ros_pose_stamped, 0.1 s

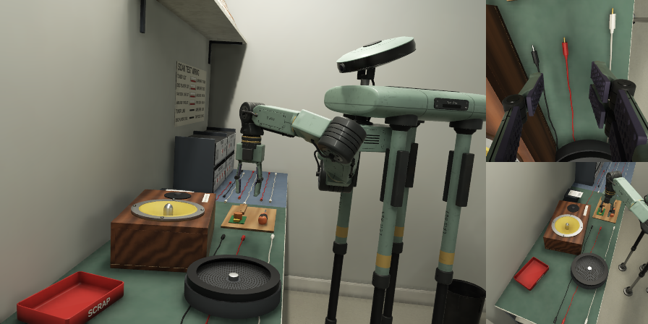R 519 -31 173, 1 1 -100, -88 47 0, 50. Base. Camera 865 1229 462, -25 -96 -15, -97 24 7
pose: {position: {x: 0.5186, y: -0.0307, z: 0.1730}, orientation: {x: -0.515, y: 0.857, z: 0.003, w: 0.006}}
gripper: {position: 0.0498}
base: {forward: 0.0000, left: 0.0000, turn_left: 0.000}

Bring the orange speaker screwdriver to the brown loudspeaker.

pose: {position: {x: 0.4810, y: -0.0890, z: 0.1480}, orientation: {x: -0.534, y: 0.846, z: 0.001, w: 0.000}}
